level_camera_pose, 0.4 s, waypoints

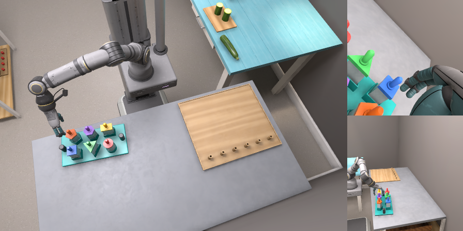R -459 976 375, 0 100 0, 22 0 -98, 55, tips 13 5 104, 20 73 105, 5 73 105. Base. Camera 1988, 4 91 41, 100 -4 0
R385744344500600500522500402055t500500500i500500500m500500500 B500500500

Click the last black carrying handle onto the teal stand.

done
